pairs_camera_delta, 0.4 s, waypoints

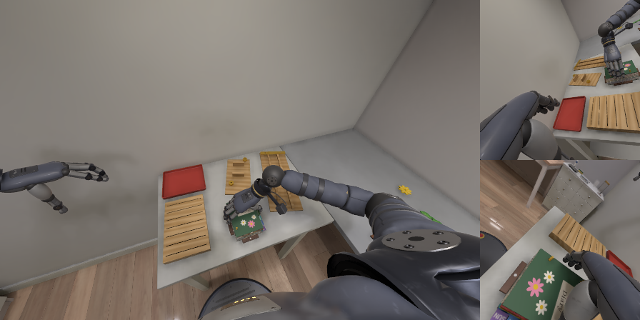R 17 220 634, 1 68 74, -95 24 -21, 96, tips 15 -21 118, 21 115 119, 4 115 120, -12 115 116, -28 109 99. L -435 91 445, 23 60 77, -64 69 -35, 96, tips 15 12 123, 21 -106 124, 4 -106 125, -13 -107 122, -28 -104 102. Base. Camera 671, 0 -68 -74

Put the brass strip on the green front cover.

R: position x=+0 y=-2 z=-2 thumb thumb_x=+0 thumb_y=+1 thumb_z=+1 index index_x=+0 index_y=-1 index_z=+1 middle middle_x=+0 middle_y=-1 middle_z=+1 ring ring_x=+0 ring_y=+0 ring_z=+0 little little_x=-1 little_y=+3 little_z=-2 | L: position x=+0 y=+0 z=+0 | base forward=+0 left=+0 turn_left=+0.0
